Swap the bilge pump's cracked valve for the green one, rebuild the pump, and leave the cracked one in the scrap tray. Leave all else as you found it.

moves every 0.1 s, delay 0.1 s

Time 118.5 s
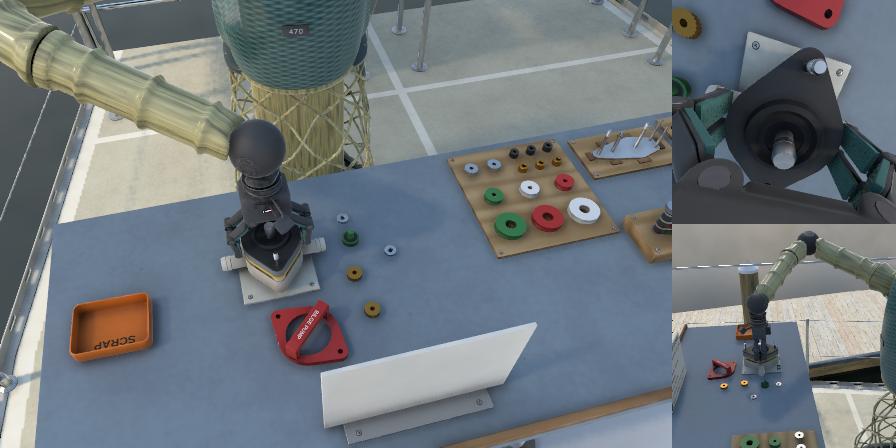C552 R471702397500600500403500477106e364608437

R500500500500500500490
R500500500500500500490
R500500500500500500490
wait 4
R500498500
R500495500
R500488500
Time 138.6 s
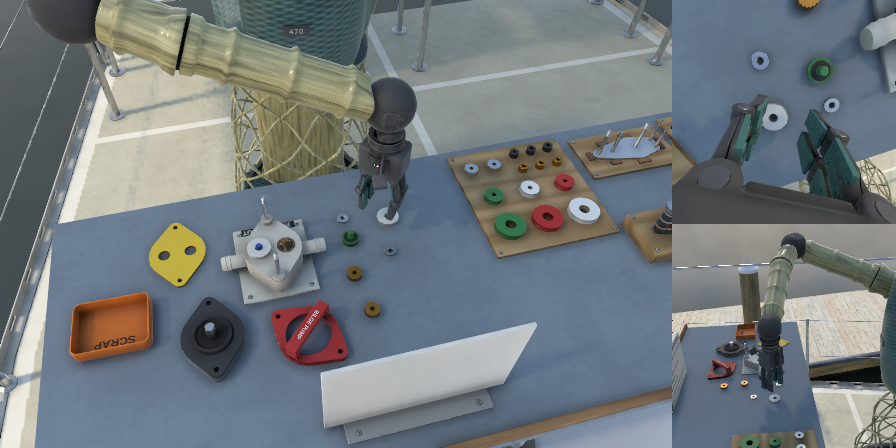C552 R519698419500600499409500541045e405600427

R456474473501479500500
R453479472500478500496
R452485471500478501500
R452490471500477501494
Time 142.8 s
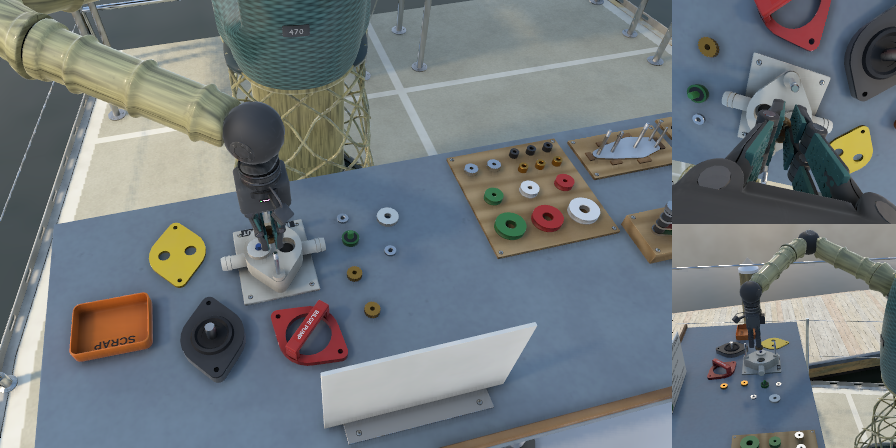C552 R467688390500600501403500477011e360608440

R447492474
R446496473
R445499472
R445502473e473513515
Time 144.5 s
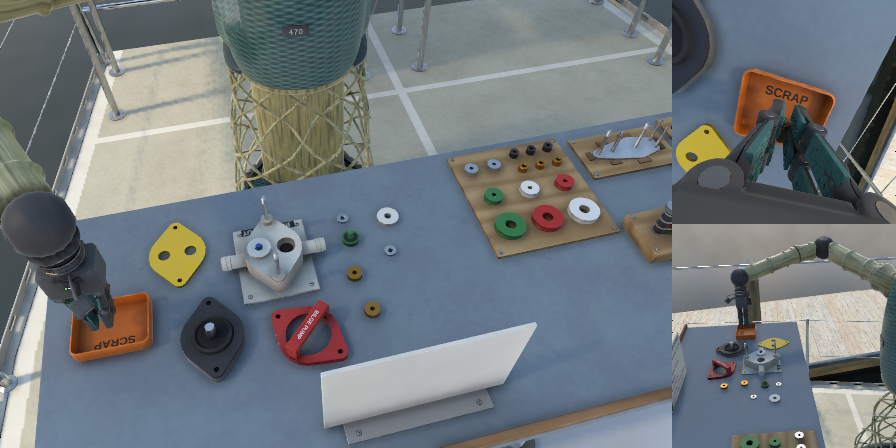C552 R404699359500600500402500479011e334621455

R501504501
R501509501
R501514501
R500517500
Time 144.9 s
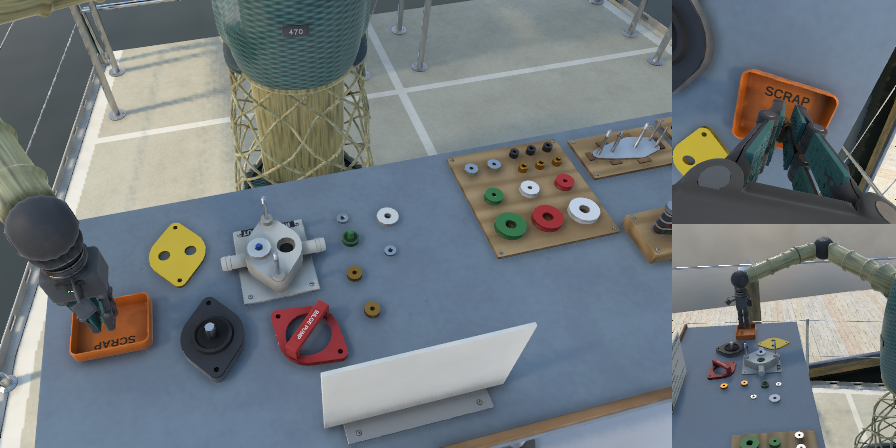C552 R404703359500600500402500479011e334622454

R500517500
R501514501
R501510501
R501506500
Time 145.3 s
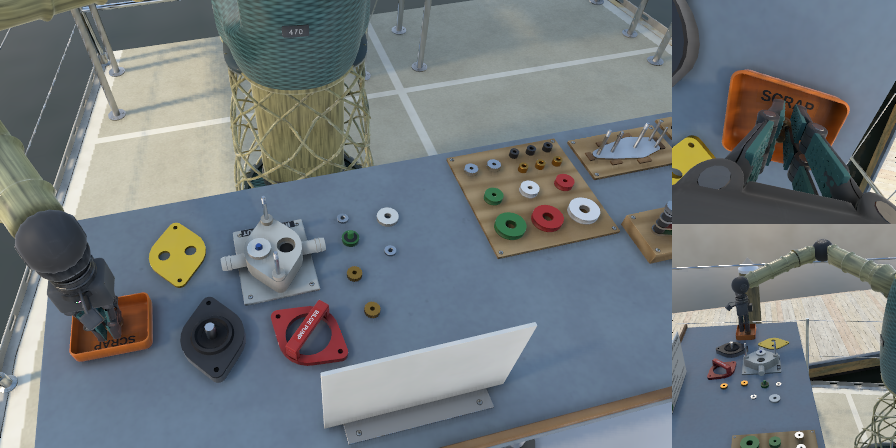C552 R404710359500600500402500479011e334625454

R501503500
hold
hold
R501502500500500501516
hold
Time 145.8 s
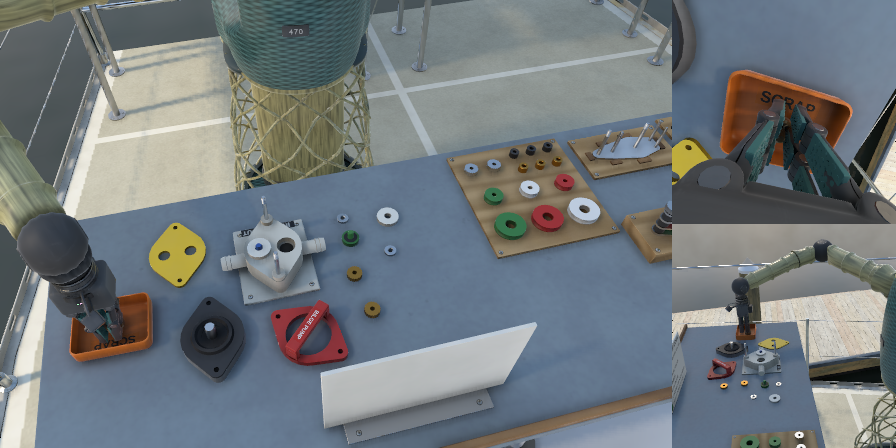C552 R404710359500600501402500479011e334625453

hold
hold
hold
hold
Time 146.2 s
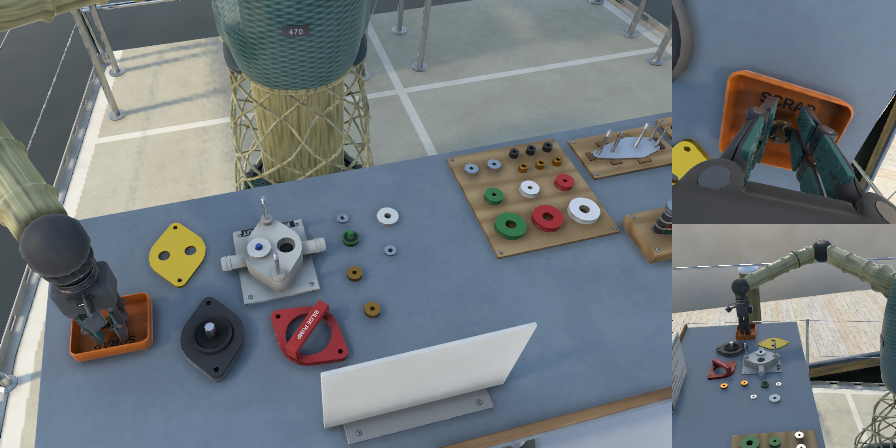C552 R404711359499600501402500479027e335625453

R500498500
R500495501
R501487501499500500503
R503480501
R510473505500500500500
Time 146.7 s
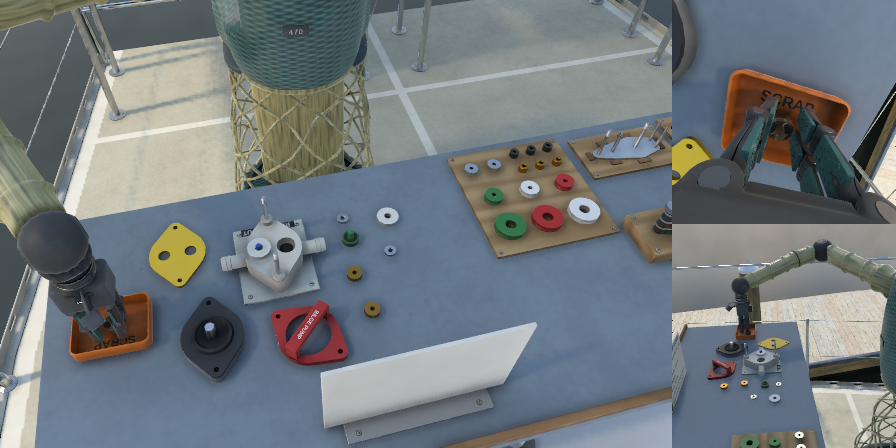C552 R404707359500600500402500479027e334623454

R520468509
R532468514
R541473519e510489494
R548478522
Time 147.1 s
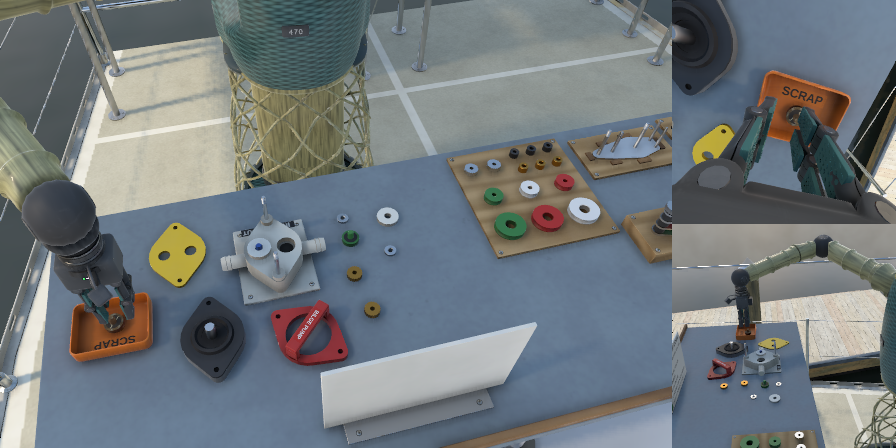C552 R415694364500600500402500479030e337617453

R550483523
R552486523
R552487523
R552490524500499499500
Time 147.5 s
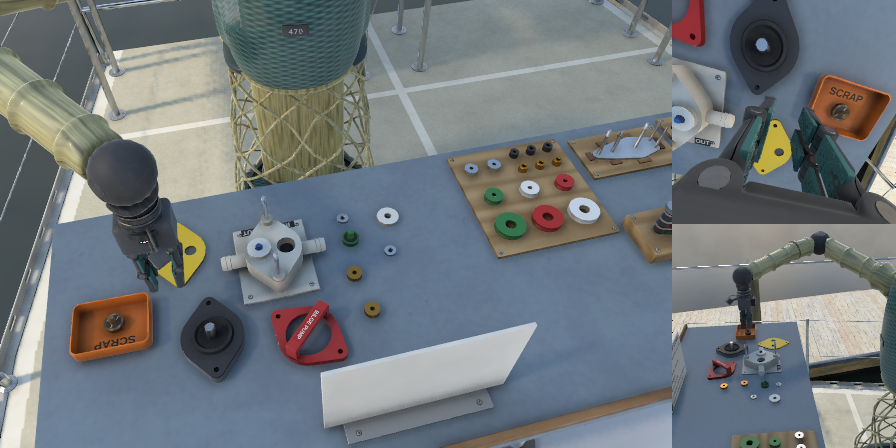C552 R437687374499600500402499479030e346611448

R553493524
R553495524501499500500
R553496524
R553498524
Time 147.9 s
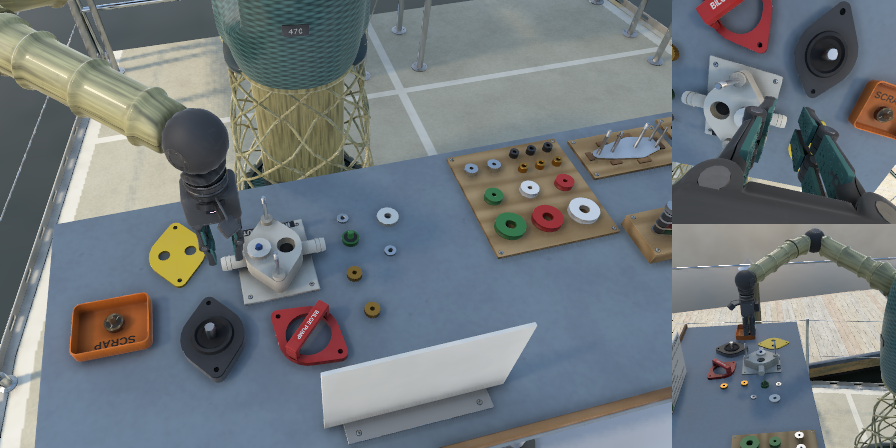C552 R460684384499600500402499478030e359606441

R553500524e534496484
R553503523e536498484
R553507524e539499484
R552510524
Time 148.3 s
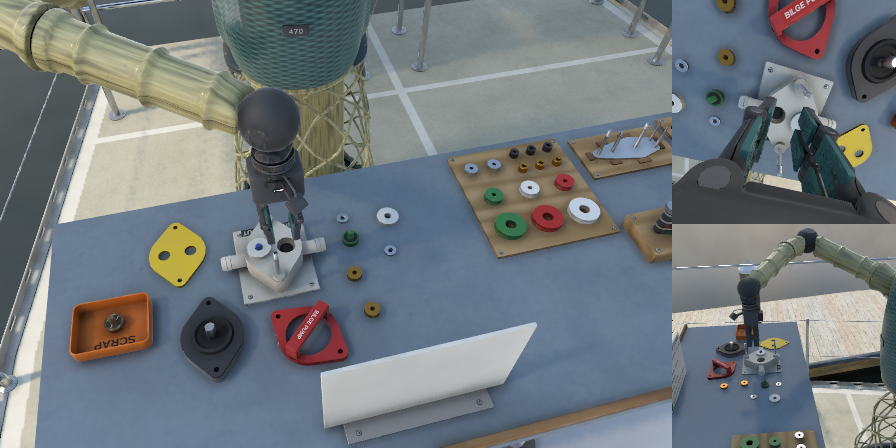C552 R483684394499600500402499478030e375604434

R550514523500499499500
R544520520
R535525516
R522524510
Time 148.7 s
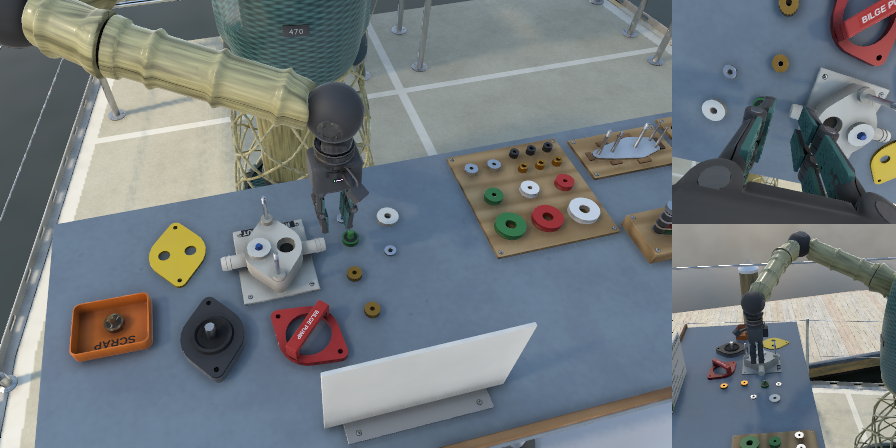C552 R504692404499600500403499477030e392606428

R511520505
R504513502
R501507501
hold
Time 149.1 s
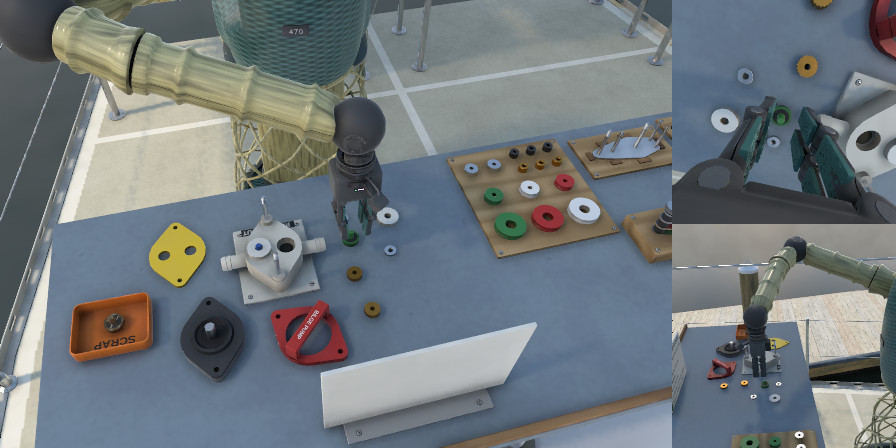C552 R509699406500600500403500477030e395609426

hold
hold
hold
R500502500
R500504500
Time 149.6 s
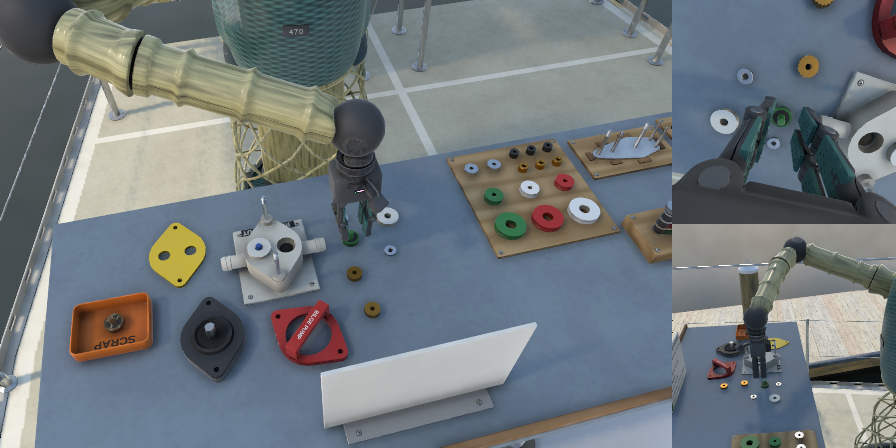C552 R509700406500600500403500477030e395609426

R500509500
R500514500
R500517501
R501517501
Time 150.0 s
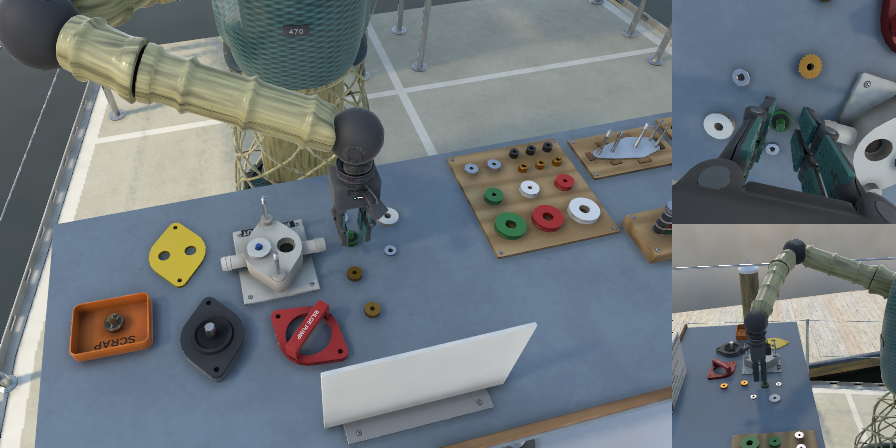C552 R509706406500600500403500477030e395612425

R501515501
R500511500
R500506500
R500503500
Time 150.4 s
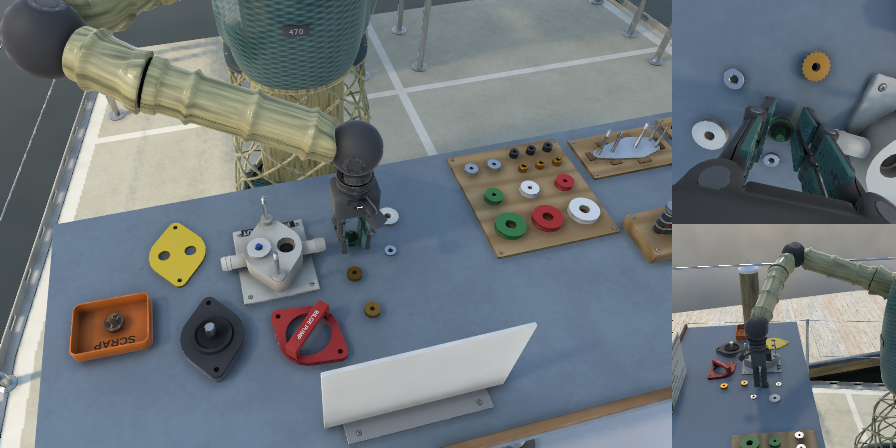C552 R509711406500600500403500477030e396615424

hold
hold
hold
R500500500500500500470
hold
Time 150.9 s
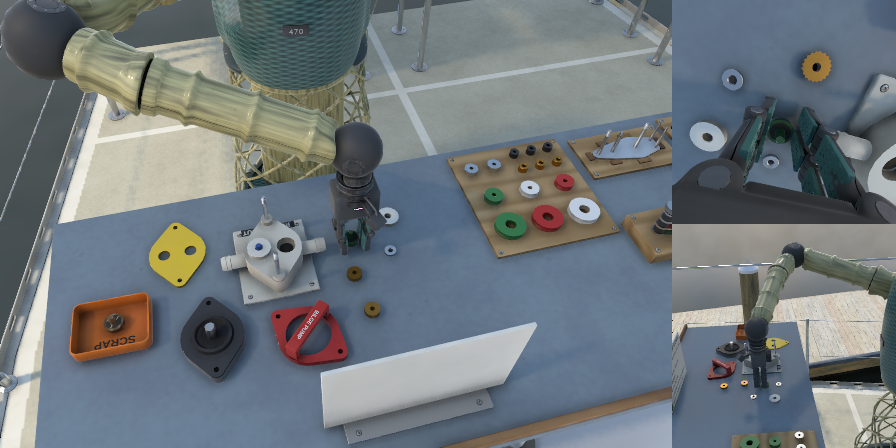C552 R509711406500600500403500477029e396615424

hold
hold
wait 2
R501498501
R500495501
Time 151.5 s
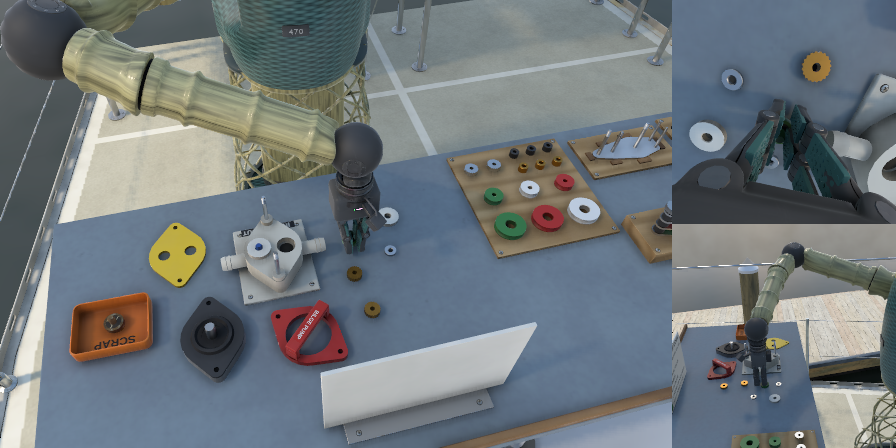C552 R509711406500600500403500477011e396615424

R499487500
R496479499
R488471496
R478466492
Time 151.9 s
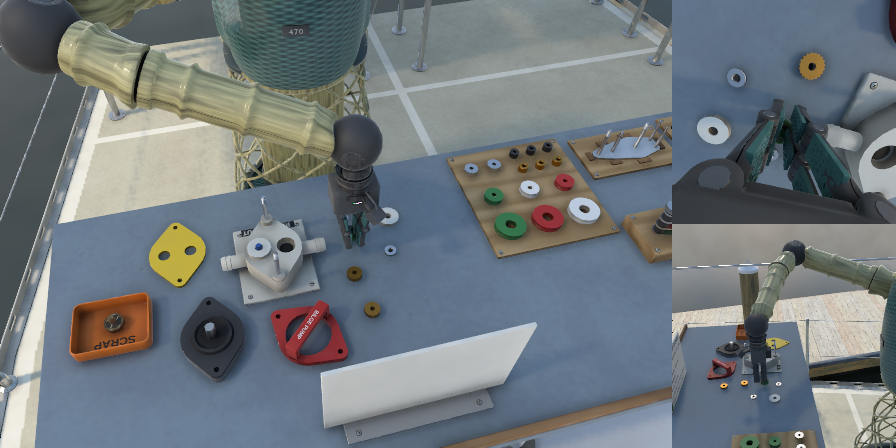C552 R507704405500600500403500477011e393610426

R466466488
R457473485
R455482484
R458491484
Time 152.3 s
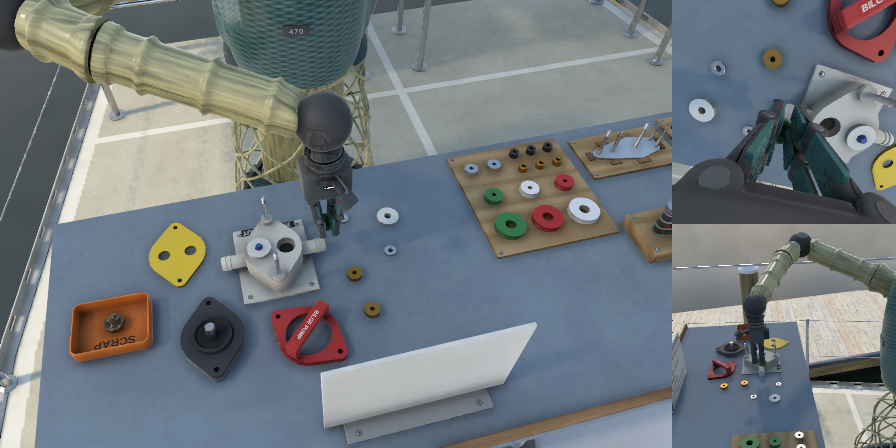C552 R491691400501600500403501477011e376606433

R468500488
R479506493
R490507496
R497505498
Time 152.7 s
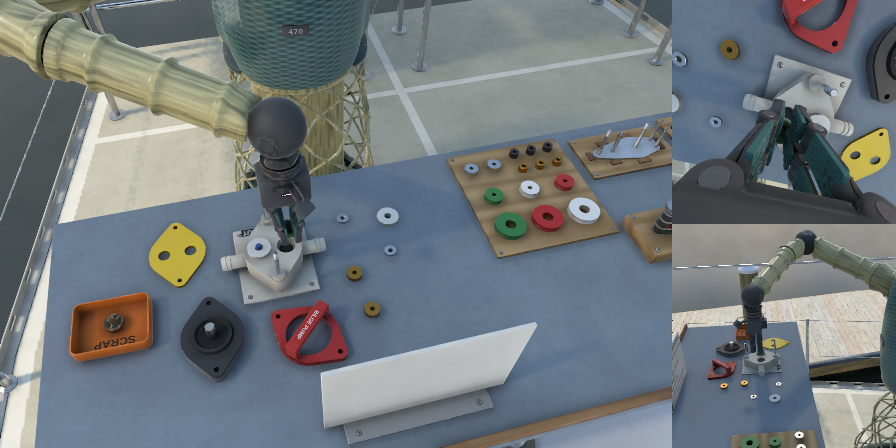C552 R479692395500600500403500477011e368607436

hold
hold
hold
R501501501
R501504501
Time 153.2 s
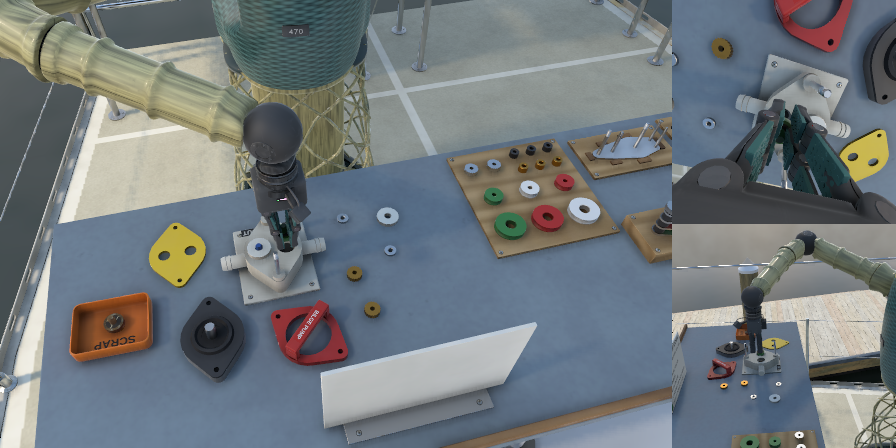C552 R478693395500600500403500477011e368607436

R501509500
R501514500
R500517500
R500517500
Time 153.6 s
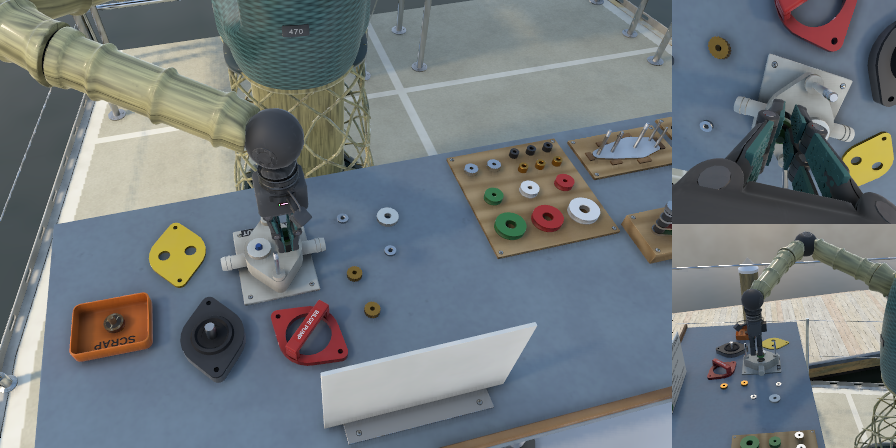C552 R478697395500600500403500477011e369610434

R501513500
R501509500e500507498
R500506500e498506499
R500503500
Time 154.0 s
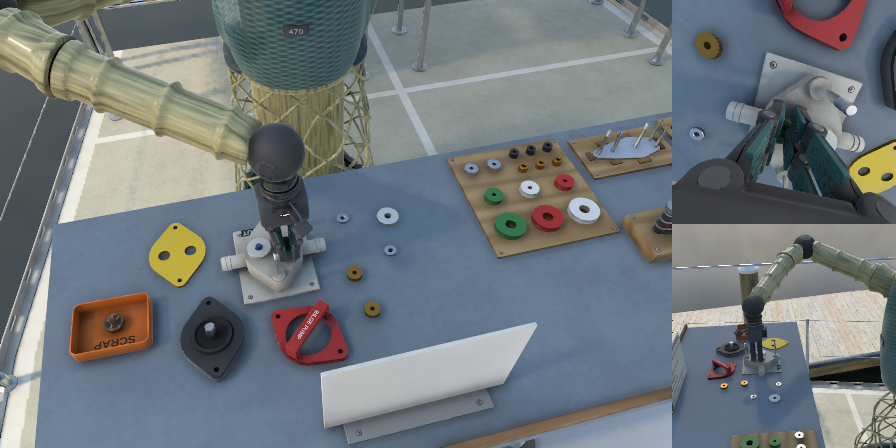C552 R479703395500600500403500477011e369613434

hold
hold
R500501500500500500516
hold
hold
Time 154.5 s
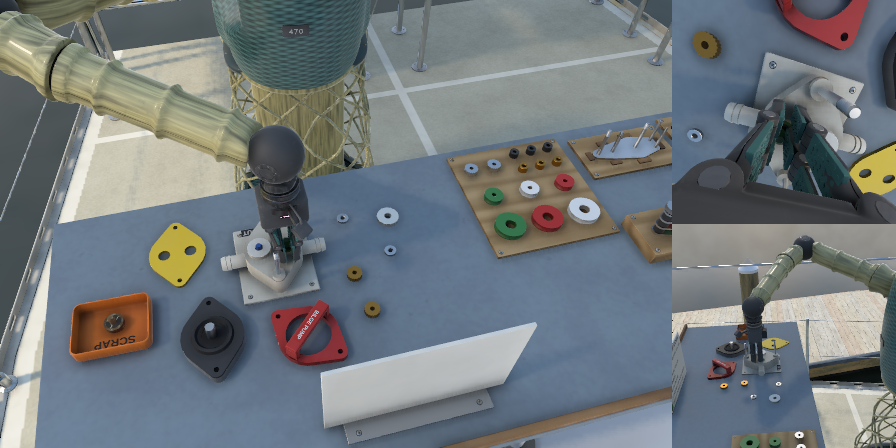C552 R478703395500600500403500477015e369613433

hold
R501500501
hold
hold
hold
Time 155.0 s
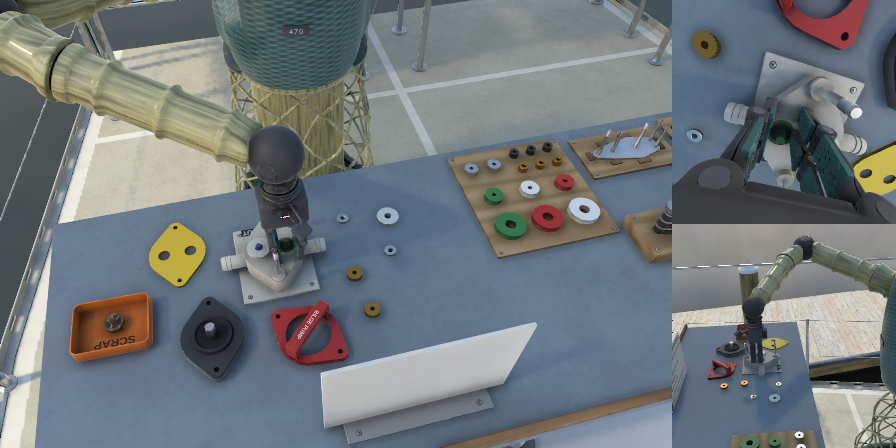C552 R479703395500600500403500477027e369613433

R500498500
R500496500
R500489500
R502483501
R511479507500505500500
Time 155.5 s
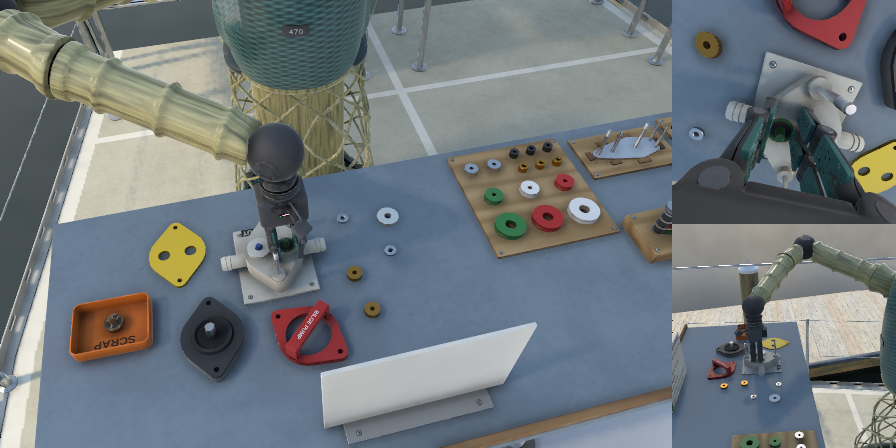C552 R478700395500600500403500477027e369611434

R522480513500510500509
R534485520500515501500
R543491525500520501515
R548496529500523500500
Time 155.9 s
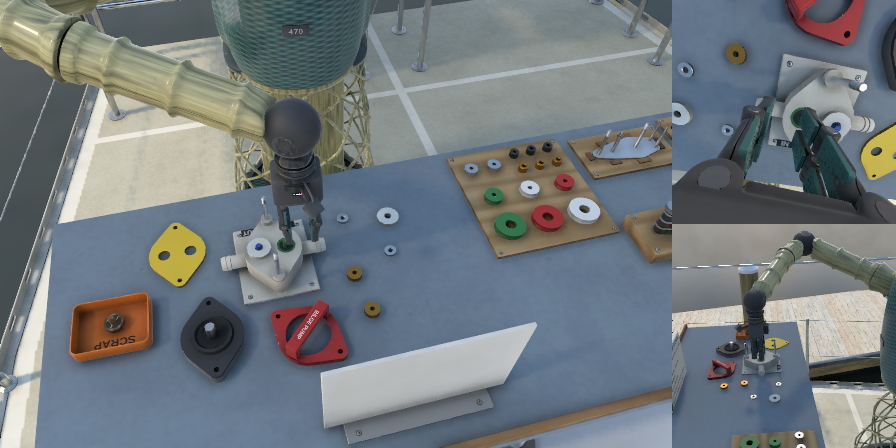C552 R490693402500600500400500495039e380604432

R550500530500523499506
R550505530500523499500
R548509529500523500506
R544513526500521500500
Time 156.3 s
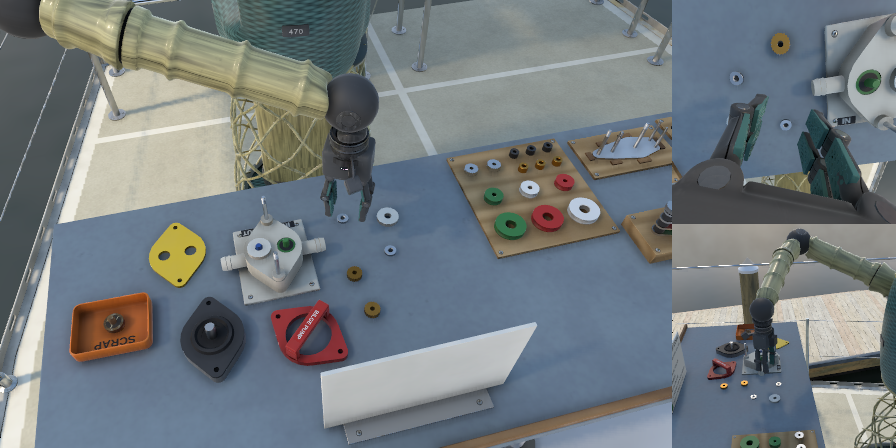C552 R511694414500600500404500530052e401599428

R538516523500518499500e539504494
R526518515500512499500
R514518508500507499500
R506513504
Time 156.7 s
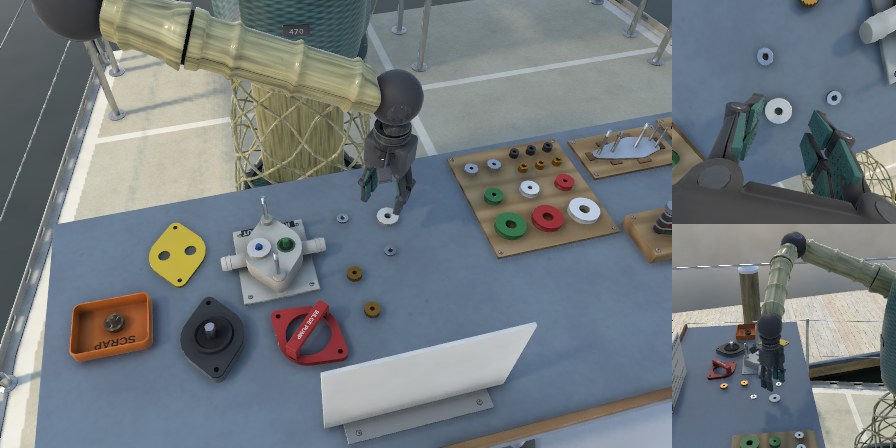C552 R526701423499600500414499551055e414601426

R501506502500501500500
hold
R500500500
hold
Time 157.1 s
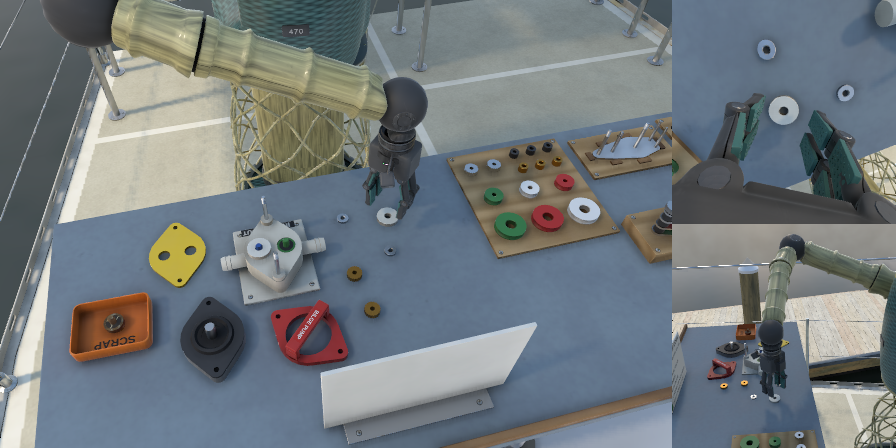C552 R527703423500600500415500553055e415602426

hold
R500501500
R500504500
R500509500
R500514500
R500517500500500499500
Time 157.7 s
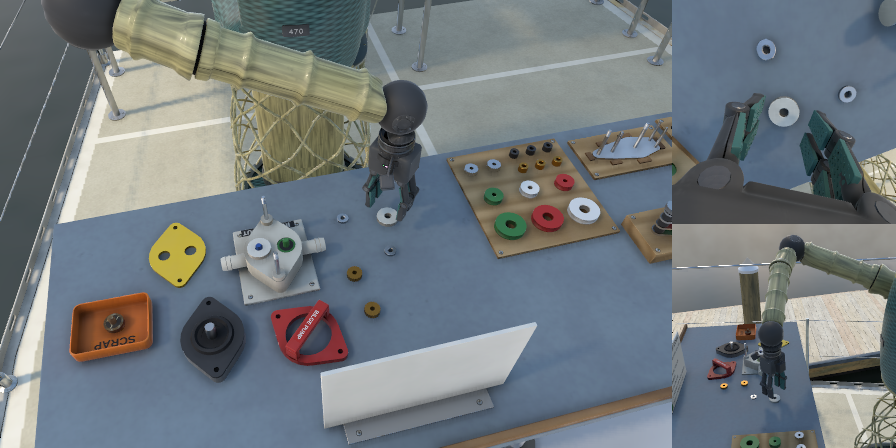C552 R527706423500600500415500553055e416604425

R500518500
R500515500
R500510500
R501506501
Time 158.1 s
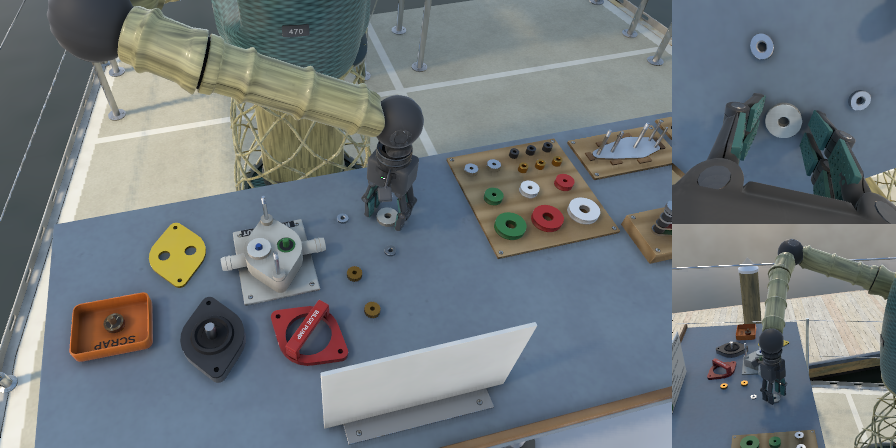C552 R527713423500600500415500553055e416607424

R501504501
R500502500
hold
R500499500500500500460
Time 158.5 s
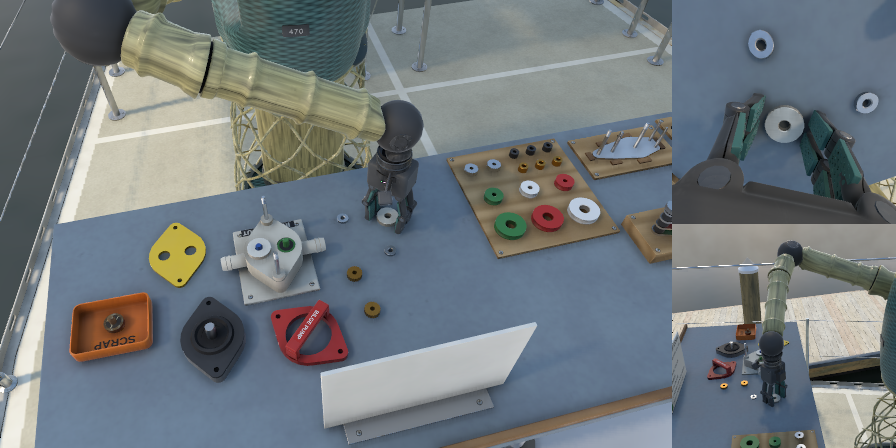C552 R527715423500600500415500553055e417608424

R500499500500500500460
R500500500500500500460
R500501501500499500490
R500501501500499500490
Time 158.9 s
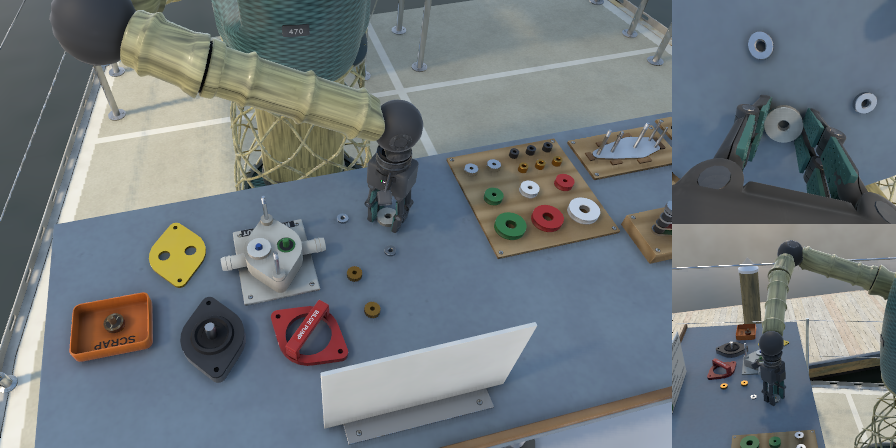C552 R527714423500600500415500553040e416608424

R500501500500500500490
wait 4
R501499500
R500496500
R499488500500501500500
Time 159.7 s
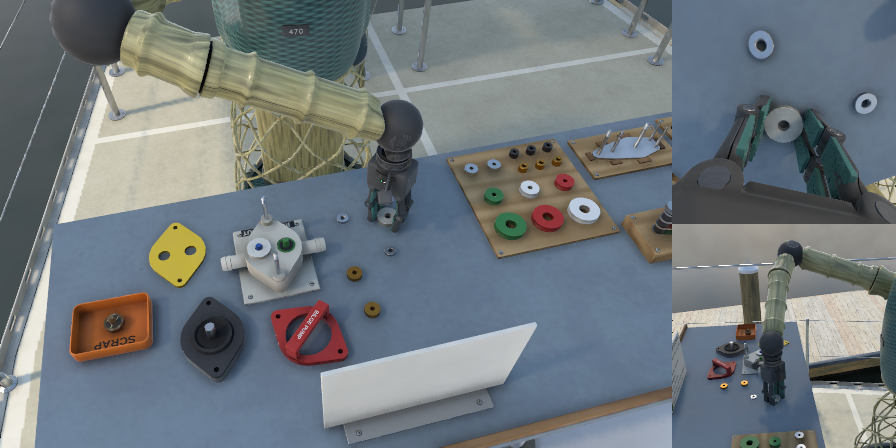C552 R527714423500600500415500552040e416608424

R496480499500502500500
R489472494500505500500
R479467489500509500500
R468467484500514500500
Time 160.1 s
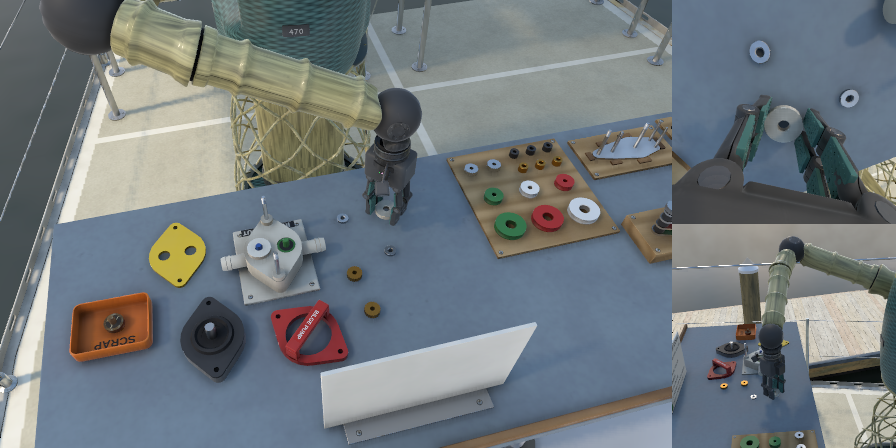C552 R523704421501600500418500557040e409601427

R460470480500519500500
R454476477501521501500
R452482476501522501500
R452487475500523500500
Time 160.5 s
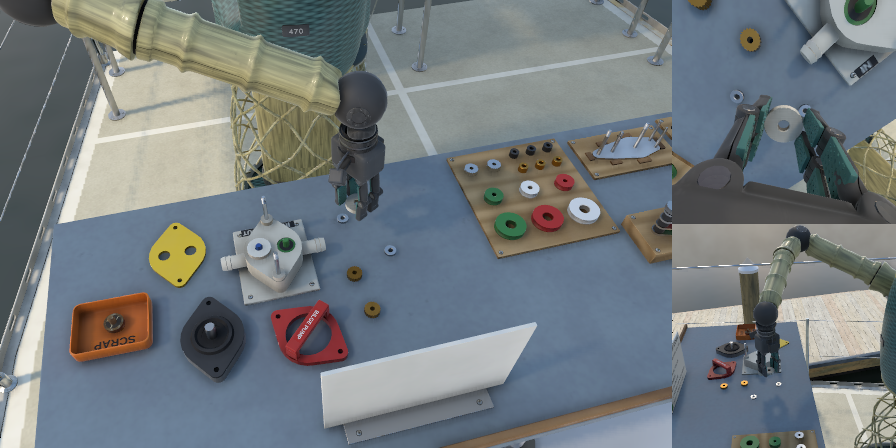C552 R505692413501600500437500578040e390594433

R452491476500522500500
R455497477500520501500
R461503479500518501500
R472508485500514501500
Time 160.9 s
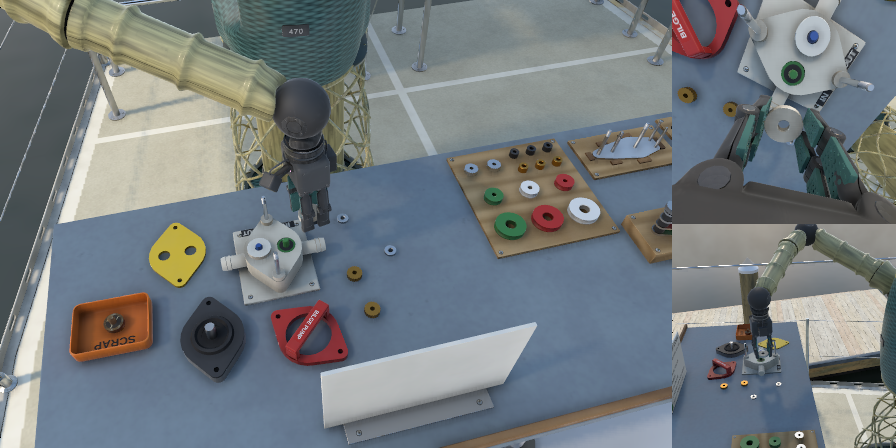C552 R484690402501600500465500594040e374594438

R482510491500509501500
R492508496
R499504499499501500500
R501502500
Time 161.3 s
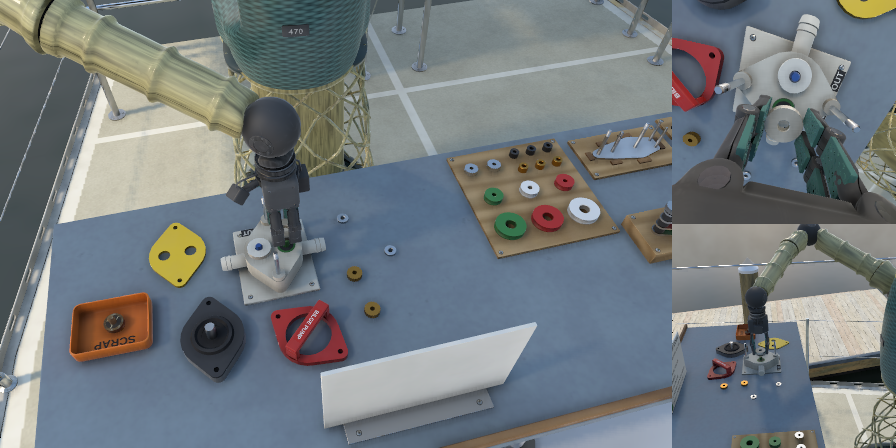C552 R477693399500600501477500597040e371595439

hold
hold
R500501500
R500503500
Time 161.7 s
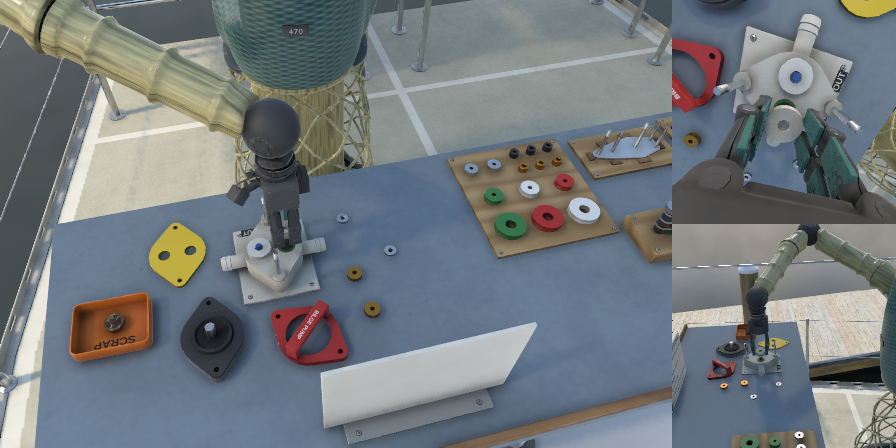C552 R477694399500600500477500597040e371595439

R500508500
R500513500
R500515501
R500515501
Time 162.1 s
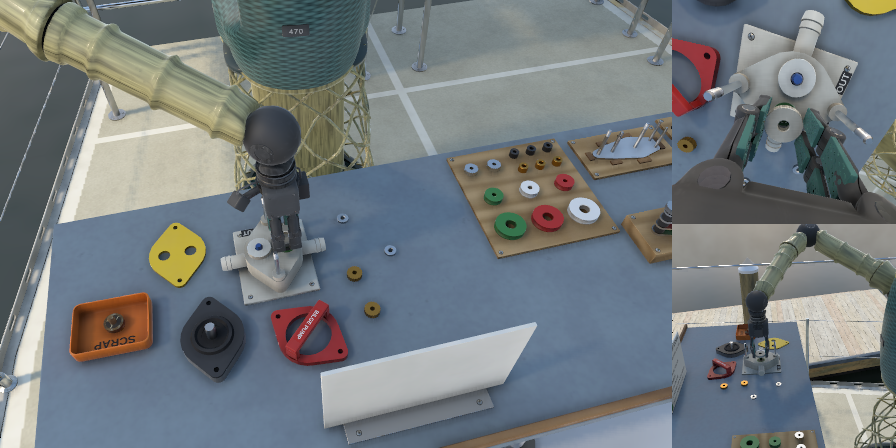C552 R477699399500600500477500597040e372597438

R500512500
R500508500
R500505500
R500503500
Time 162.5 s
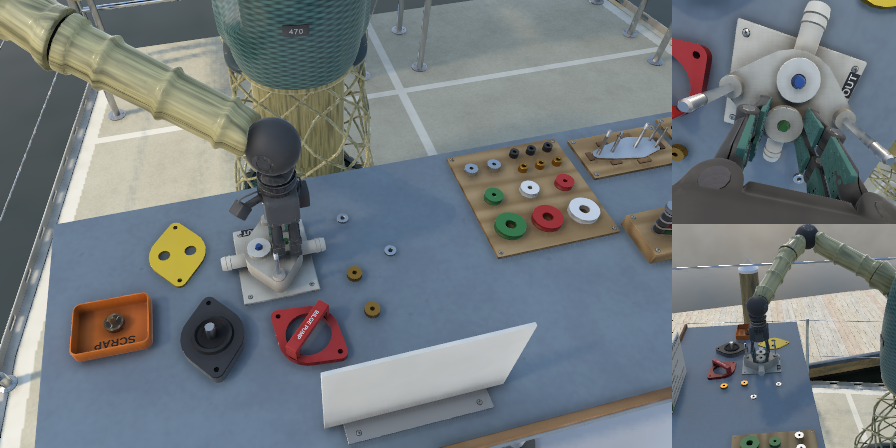C552 R477703399500600500477500597040e373599437

hold
hold
R500501500501500500511
hold
hold
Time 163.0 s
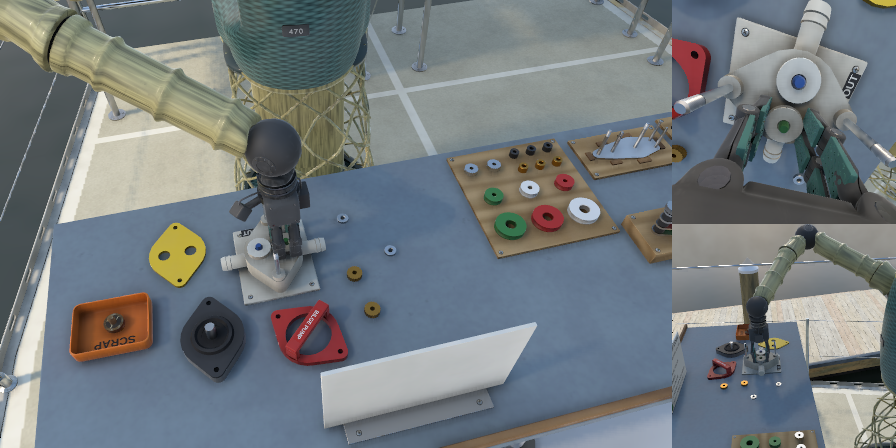C552 R477703399500600501477499597044e373599437

hold
hold
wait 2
R501498501
R501495501
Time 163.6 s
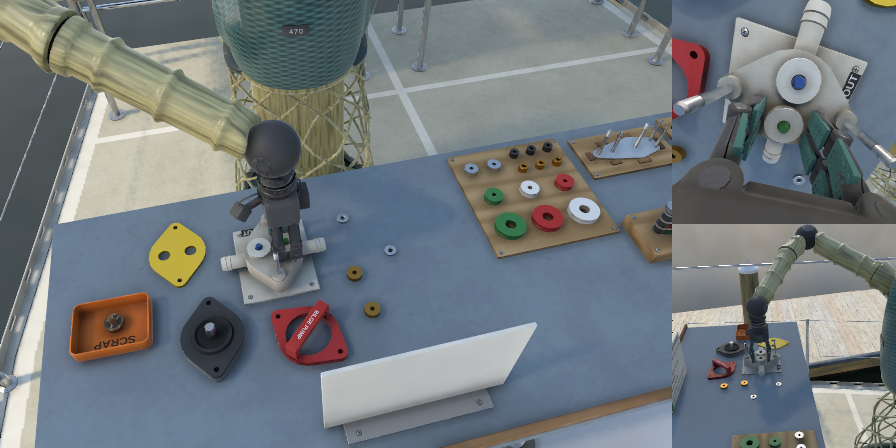C552 R477703399500600501477499597052e373599437

R500487500
R499478500500499500500
R496467500499496500500
R491461501500492500512
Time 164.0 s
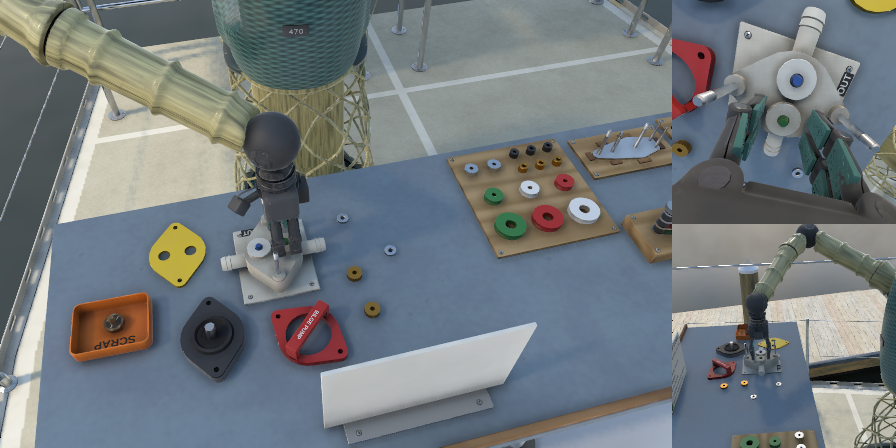C552 R477696399500600501475500597052e370595439

R479463501500483501500
R467471501500472501524
R456485502500463500500
R449498503501457500516
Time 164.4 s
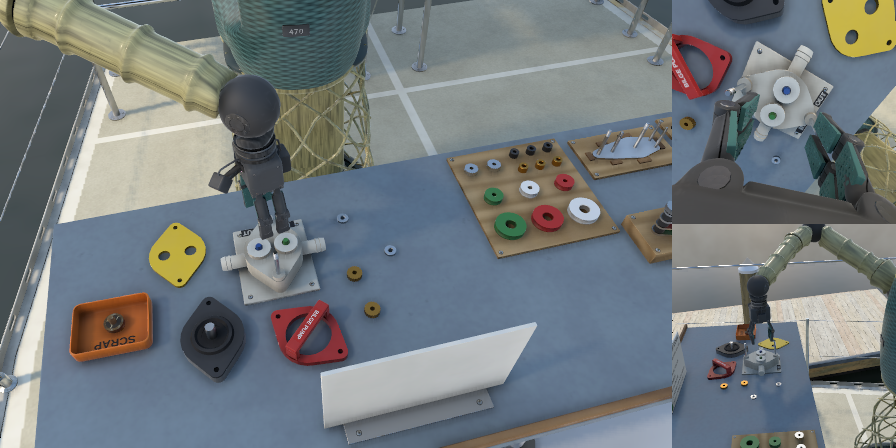C552 R466682399500600500445500584077e356594447

R448510502501455501500
R449519502500456501515
R451526502500458501500e459531520
R453531503500460501512
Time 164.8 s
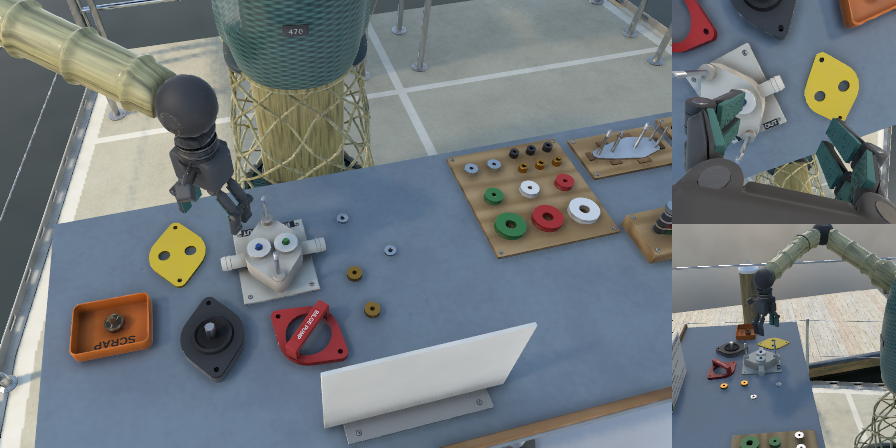C552 R443687401500600500405500532103e337606457

R459535502500465500500
R468535501500472500500
R479530501500481501500
R489523501500489501500
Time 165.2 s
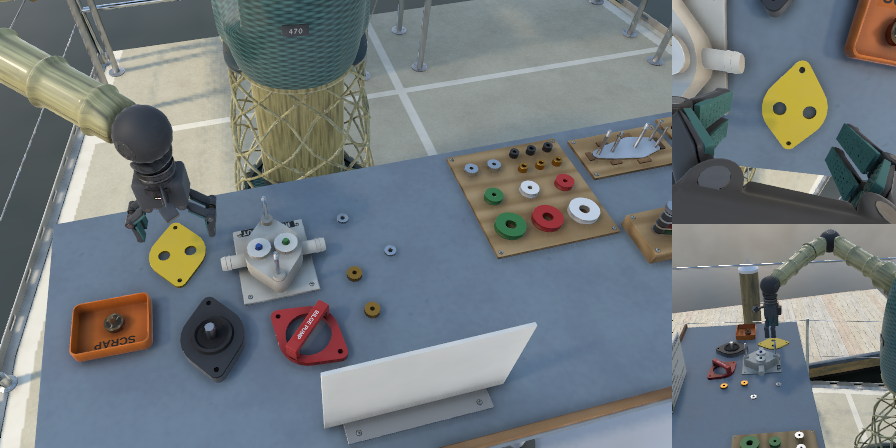C552 R426702401500600500401500483112e327616463

R495514500500495501500
R499507500
hold
hold
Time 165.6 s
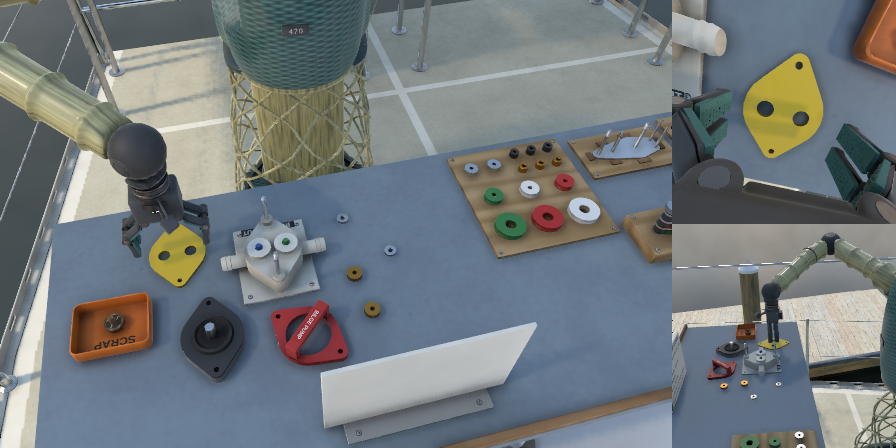C552 R424708402499600500403500477112e326618463

hold
R500501501
R500504500
R501509500
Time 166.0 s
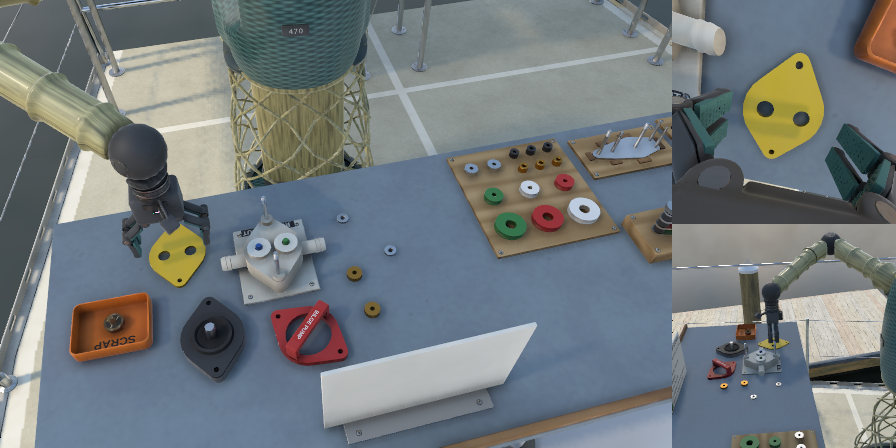C552 R424709402499600500403499477112e326618463

R501514500500500499500
R500517500
R500517500
R501514500
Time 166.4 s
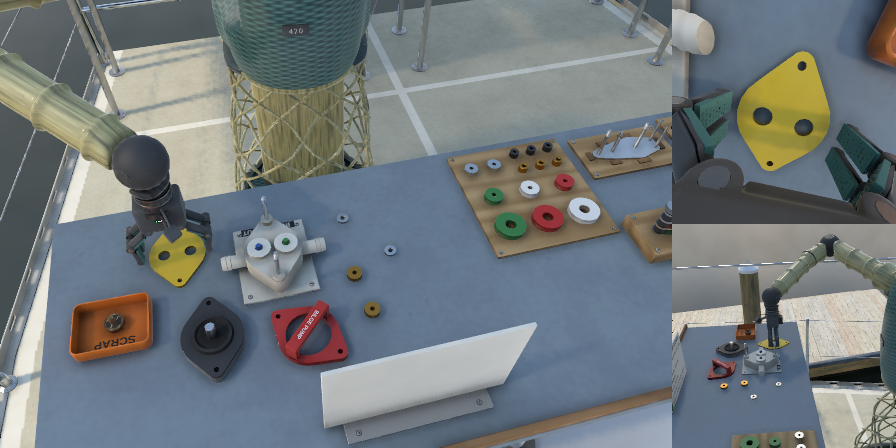C552 R424716402500600500403500477112e327620462

R501510500
R500506501
R500503501
hold
